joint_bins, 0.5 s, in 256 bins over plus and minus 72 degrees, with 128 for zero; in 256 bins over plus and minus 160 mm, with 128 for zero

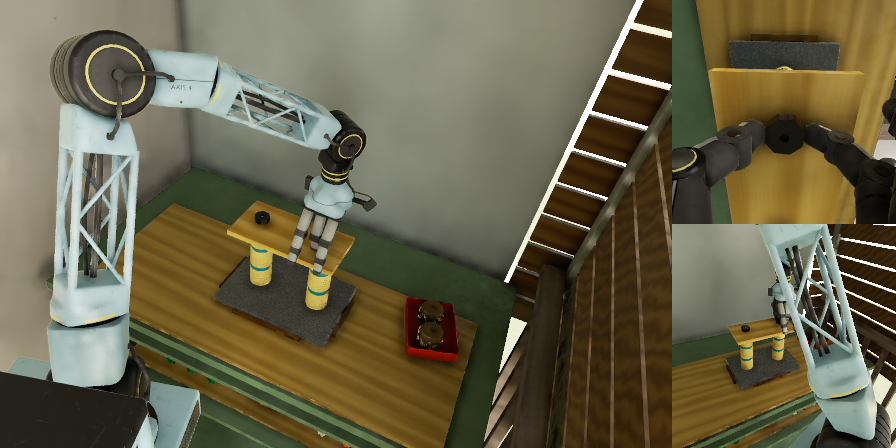R joints -17 26 -60 107 26 62 144, 570 -291 261, 0 1 -100, -95 31 0, 33, tips 0 -29 176, 30 95 176, 0 27 179, -30 105 172. Torso joints 465. Camera -345 -345 1062, 77 3 -64, 13 -98 12

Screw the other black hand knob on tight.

138 122 144 128 118 125 73 90 128 119 128 128 142 120 128 137 128 128 137 122 128
